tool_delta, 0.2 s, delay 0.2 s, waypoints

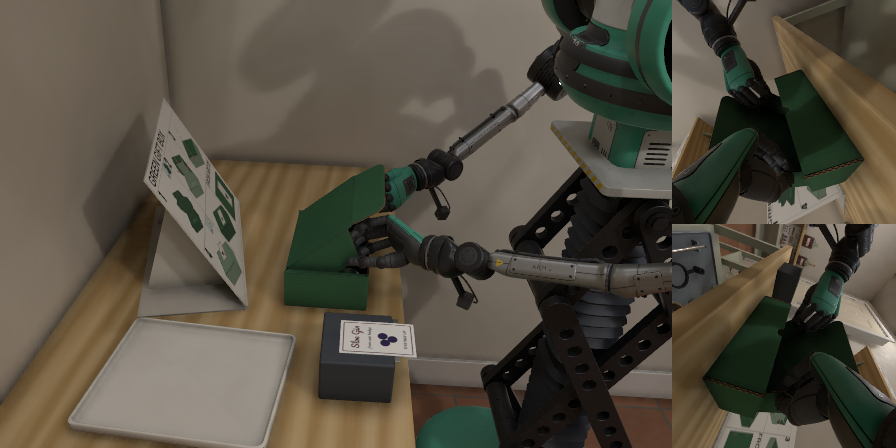R 59 568 1096, -95 31 8, -13 -14 -98, 0, tips 14 41 124, 20 53 125, 4 55 125, -12 57 120, -28 56 110. L 53 570 901, -95 32 -4, 8 13 -99, 0, tips 15 -39 124, 20 -52 125, 4 -54 125, -12 -56 120, -27 -55 109. Base. Camera 671, 2 49 87, 100 -4 0

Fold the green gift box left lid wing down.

R507499500500495500501t503518493i500487495m500495498r500500500l501498499 L508501499500495500500t502484494i499510496m501505498r500500500l501501499 B500501500
